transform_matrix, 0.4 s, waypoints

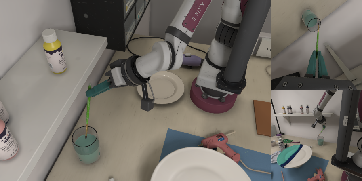R 291 352 237, 75 12 -65, 30 81 50, 5. Camera -3 730 721, 28 -64 -72, -91 -40 0
matrix: -0.590 0.299 0.750 0.291 0.569 0.813 0.124 0.352 -0.573 0.500 -0.650 0.237; gripper: 0.005

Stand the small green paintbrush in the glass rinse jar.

matrix: -0.564 0.212 0.798 0.304 0.451 0.889 0.083 0.353 -0.692 0.406 -0.597 0.239; gripper: 0.000
